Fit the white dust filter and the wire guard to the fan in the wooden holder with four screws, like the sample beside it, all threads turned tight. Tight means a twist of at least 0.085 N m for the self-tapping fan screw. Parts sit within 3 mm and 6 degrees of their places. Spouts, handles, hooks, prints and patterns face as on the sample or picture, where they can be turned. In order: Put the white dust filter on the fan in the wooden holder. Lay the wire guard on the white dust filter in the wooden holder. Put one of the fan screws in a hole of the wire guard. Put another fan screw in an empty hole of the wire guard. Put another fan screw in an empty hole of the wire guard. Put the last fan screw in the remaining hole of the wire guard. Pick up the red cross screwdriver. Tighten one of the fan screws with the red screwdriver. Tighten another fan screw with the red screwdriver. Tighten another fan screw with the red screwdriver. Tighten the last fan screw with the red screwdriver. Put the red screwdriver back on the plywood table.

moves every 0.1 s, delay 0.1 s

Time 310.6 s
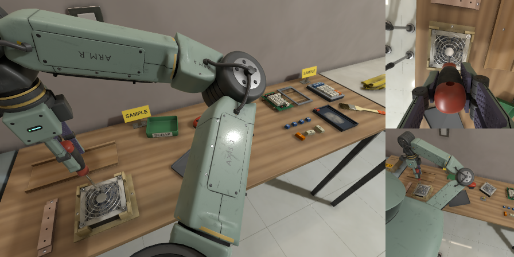C543 R434571304500600501434499575031e518539324 E480544

R513499494499450499500e512500496
R513499494500451500500e512499495
R512499493500451500500e510502497
R512499493500451500500e511501496
R512499494500451499500e510500496
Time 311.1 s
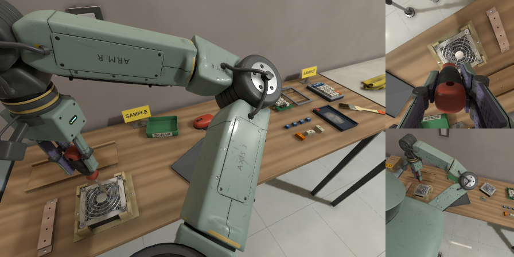C543 R441570301500600500400500491031e524539322 E480544

R513498494500451499500e513500495
R513499494499452500500e515498492
R512499494500455500500e514496491
R511499495500458500500e508503497
R508501496500469499500e505505500
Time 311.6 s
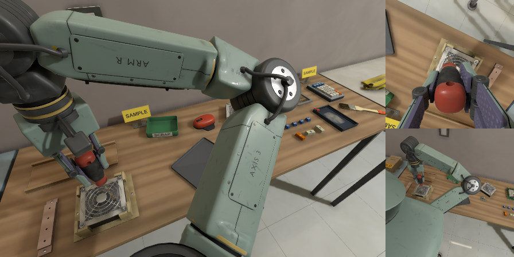C543 R448570297500600501445500416031e531540319 E480544

R505503498500479499500e505499497
R502502499500490500500e504497496
hold
hold
R500500500500500500500
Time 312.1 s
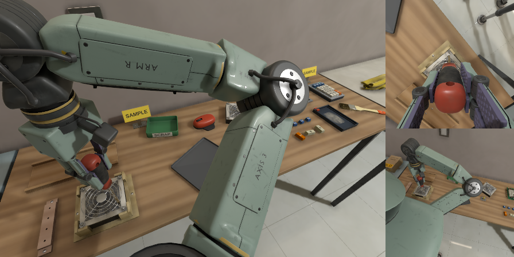C543 R450570297500600500469500405031e533539318 E480544

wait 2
R500504500500501500500
R501510500500503500500
R501512500500504500500
R500511500500504500500
R500510500500506500500
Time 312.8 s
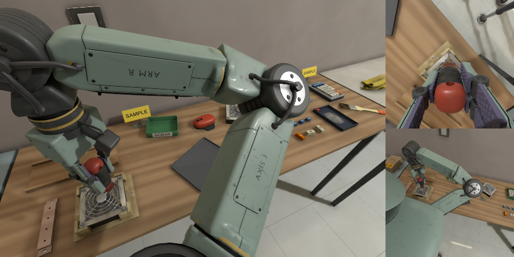C543 R450575297500600500465500406031e534541318 E480544

R500508500500513500500
R499504500500530500500e509480485
R498503500500547500500e509471479
R498503500500555500500e505480486
R498503501500556500500e500492495
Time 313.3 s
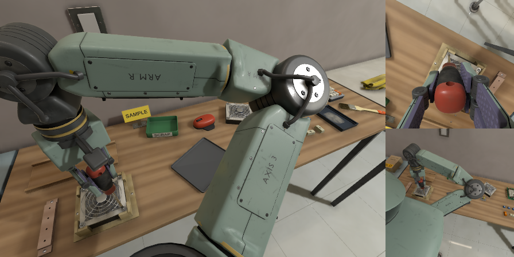C543 R450577297500600500422500438031e537533312 E480544

R498503502500557500500e498500501
R498503502500556500500e498503503
R498502502500557500500e498502502
R499502502501557500500e499501501
R500502502501557500500e500501500
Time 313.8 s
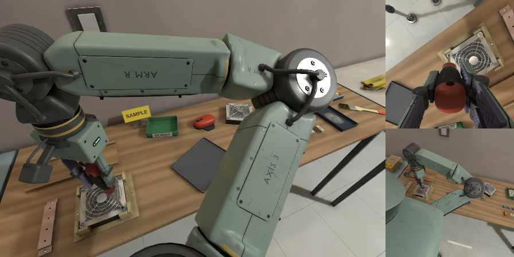C543 R449577297500600500408500539031e536532312 E480544

R500502503501557500500e501500499
R501502503500556500500e502499498
R501502503500557500500e501503501
R502502502501557499500e500503502
R502502502501557499500e501501500
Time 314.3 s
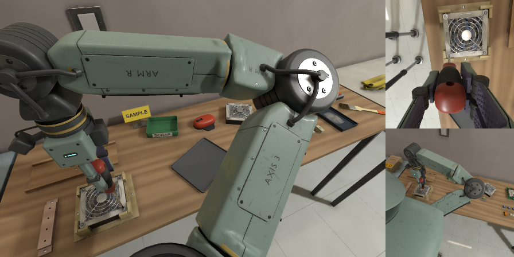C543 R449577298500600499490501599031e537533312 E480544

R502502502501556499500e502499498
R503502501501557499500e502498497
R503502501501557499500e502498498
R503502500500557499500e502499499
R503502500500556499500e501500499
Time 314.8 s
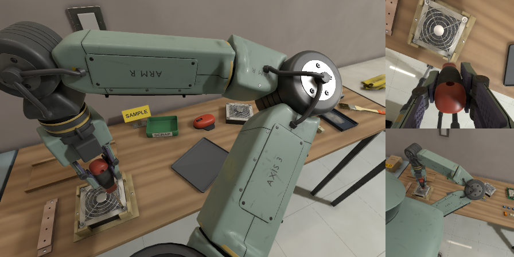C543 R450577299499600500582501557031e538533311 E480544

R502502499500556499500e501499498
R502502498500556499500e501498498
R502502498500556499500e501495496
R501502498500551499500e501496497
R501501498500544499500
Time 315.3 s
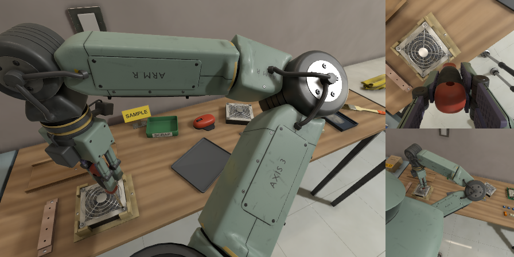C543 R451577298499600500590501456031e540532309 E480544

R501498499500523499500e501489492
R501494500500500499500
R500494501500472499500
R499497502499451500500e490526523
R498500502499442500500
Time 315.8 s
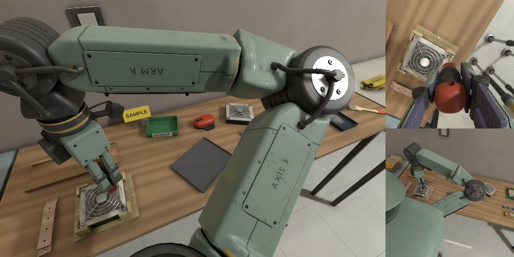C543 R451576298500600500590500456031e538535313 E480544

R498500502500441500500e487525520
R498500502501442500500e494508507
R498500501500442500500e498499501
R498500500500441500500e497500502
R498500500500442500500e499498500
